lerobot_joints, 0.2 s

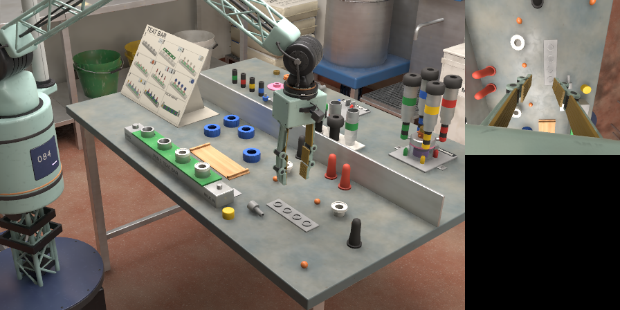R joints -1 55 67 0 59 40, 999 25 112, -3 0 -100, -62 -78 2, 61. Torso joints 123. Base. Camera 1433 -1360 939, -36 80 -47, 91 41 0
{"j1.pos": -1.5, "j2.pos": 55.2, "j3.pos": 67.4, "j4.pos": -0.1, "j5.pos": 59.1, "j6.pos": 40.2, "grip.pos": 35, "t1.pos": 123.4, "forward.pos": 0.0, "left.pos": 0.0, "turn_left.pos": 0.0}

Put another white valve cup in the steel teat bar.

{"j1.pos": -1.6, "j2.pos": 60.3, "j3.pos": 56.5, "j4.pos": -0.1, "j5.pos": 63.2, "j6.pos": 40.4, "grip.pos": 35, "t1.pos": 123.4, "forward.pos": 0.0, "left.pos": 0.1, "turn_left.pos": 0.0}
